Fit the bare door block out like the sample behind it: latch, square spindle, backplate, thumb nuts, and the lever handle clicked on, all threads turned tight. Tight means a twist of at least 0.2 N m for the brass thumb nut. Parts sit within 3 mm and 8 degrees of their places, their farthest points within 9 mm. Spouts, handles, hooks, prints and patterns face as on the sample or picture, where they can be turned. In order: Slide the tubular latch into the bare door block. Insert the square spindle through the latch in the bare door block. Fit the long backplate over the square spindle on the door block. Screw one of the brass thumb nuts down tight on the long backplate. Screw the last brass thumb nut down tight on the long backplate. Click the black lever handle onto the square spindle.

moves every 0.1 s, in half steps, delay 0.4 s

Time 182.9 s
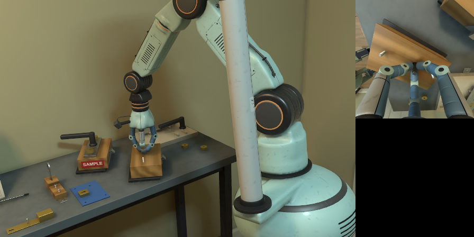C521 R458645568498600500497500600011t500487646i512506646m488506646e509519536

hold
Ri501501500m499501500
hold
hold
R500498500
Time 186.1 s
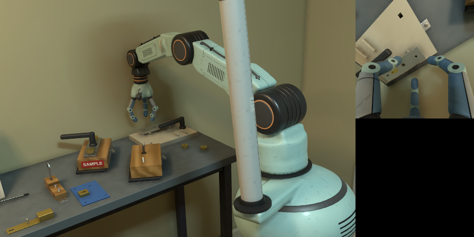C521 R453640638499600500416500554063t500461647i534520647m466520647e505558570

R500536500
R500530500
R500526500
R500516500
hold
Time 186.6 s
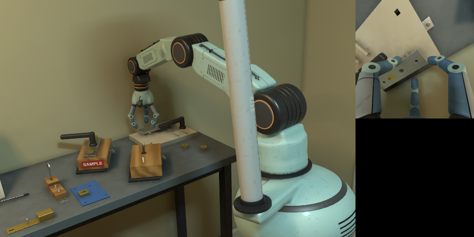C521 R453648638499600500416499554063t500461647i534520647m466520647e504561571

hold
Rt500505500i496498500m504498500
hold
Rt500505500i496497500m504498500
Rt500505500i496497500m504497500
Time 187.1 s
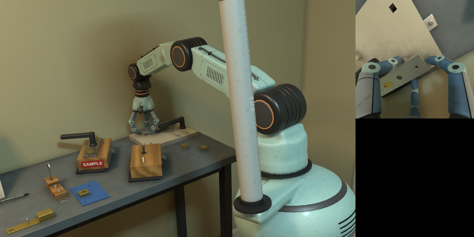C521 R453654638499600500416499554063t500461647i534520647m466520647e504564572

Rt500505500i496497500m504497500
Rt500501500i499500500m501499500
Rt500506498i493496498m507496498
Rt500512495i485492494m515491494
Rt500517494i480489492m520488492
hold
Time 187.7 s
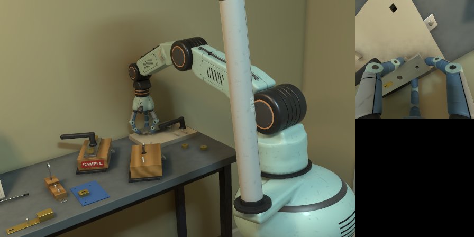C521 R453653638499600500416499554052t500466647i530517647m470517647e504564572

Rt500516495i486491494m516487493
Ri488491495
Rm515486493
R498498499
R498484499m514485493
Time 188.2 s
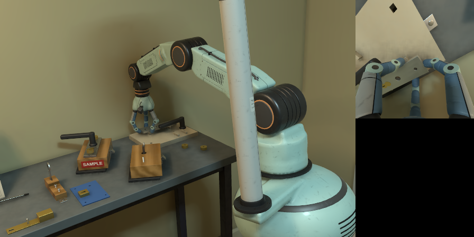C521 R453654638499600500416499554045t500468646i524514645m474518646e504564572

R500466500
R500448500500502500500
R501436498500508500500
R502436492500526500500t500517494i490492496m514485493
R502446481498544499500
R502460468498554499500
R502468457498558499500
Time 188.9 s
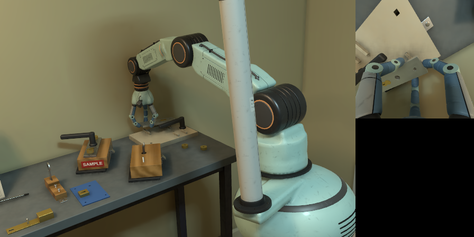C521 R453645638499600500417499555045t500467646i523514645m473516646e504561571

R503480446498558499500t500516495i491492496m514484493
R504488438498558499500
R507492433496558498500
R506496430496558498500
R505498427496558498500
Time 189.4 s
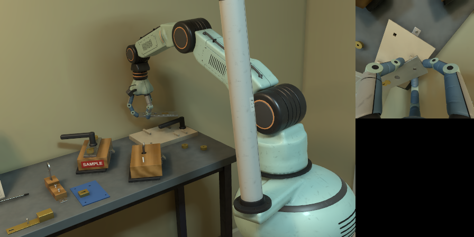C521 R454634630499600499448500586045t500467646i523514645m473516646e506548566

R505498427498558499500t500517494i493492497m514484492
R505498427499558497500
R505498426497558497500
R505500427496558498500
R504500429496560498500
